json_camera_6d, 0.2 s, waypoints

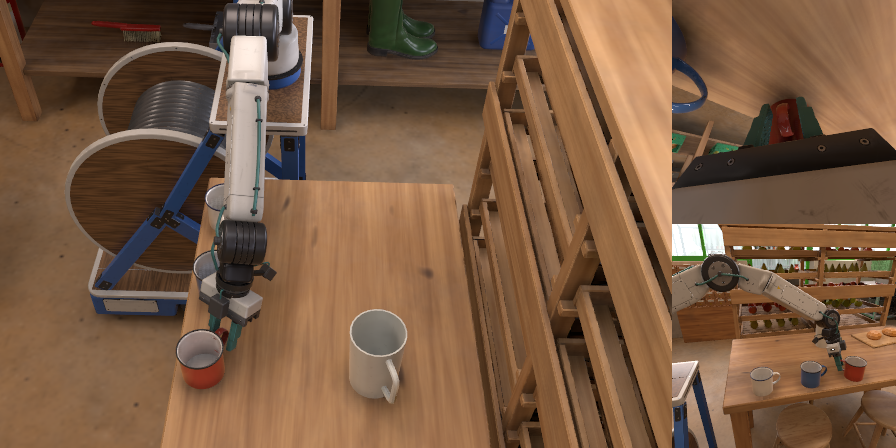R -220 222 1446, -23 85 48, 82 43 -37, 35. Camera 2012, 3 -69 -73
{"arm": {"position": [-0.220, 0.222, 1.446], "rotation": [0.522, -0.313, 0.794, 0.822, 0.433, -0.370], "gripper": 0.035}}

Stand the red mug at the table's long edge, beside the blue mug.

{"arm": {"position": [-0.220, 0.220, 1.444], "rotation": [0.522, -0.313, 0.793, 0.822, 0.433, -0.370], "gripper": 0.035}}
